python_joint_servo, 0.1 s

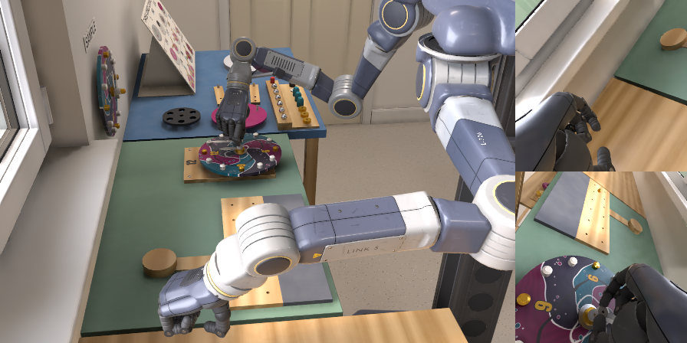R joints 40 33 -34 82 56 -102 -74, 471 -211 54, 1 0 -100, 17 99 0, 4, tips 17 33 107, 18 59 108, 6 45 63, -10 43 56, -22 42 51. L joints 87 78 -85 72 99 -61 -38, 476 514 142, -1 0 -100, -95 30 0, 12, tips 17 -28 106, 17 -66 108, 6 -43 74, -10 -40 66, -21 -39 59. Torso joints 596. Base. Camera 358 1080 760, 4 -85 -52, -100 -5 -1
right.servo_j([0.693, 0.572, -0.590, 1.437, 0.982, -1.776, -1.290])
right.gripper.move(0.004)
right.move_thumb(0.017, 0.033, 0.107)
right.move_index(0.018, 0.059, 0.108)
right.move_middle(0.006, 0.045, 0.063)
right.move_ring(-0.010, 0.043, 0.056)
right.move_little(-0.022, 0.042, 0.051)
left.servo_j([1.514, 1.355, -1.481, 1.265, 1.722, -1.060, -0.666])
left.gripper.move(0.012)
left.move_thumb(0.017, -0.028, 0.106)
left.move_index(0.017, -0.066, 0.108)
left.move_middle(0.006, -0.043, 0.074)
left.move_ring(-0.010, -0.040, 0.066)
left.move_little(-0.021, -0.039, 0.059)
torso.move(0.596)
base.move(0.000, 0.000, 0.000)

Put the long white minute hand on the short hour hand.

right.servo_j([0.693, 0.568, -0.592, 1.431, 0.979, -1.769, -1.297])
right.gripper.move(0.000)
right.move_thumb(0.021, 0.052, 0.096)
right.move_index(0.022, 0.042, 0.097)
right.move_ring(-0.010, 0.043, 0.055)
left.move_index(0.017, -0.066, 0.107)
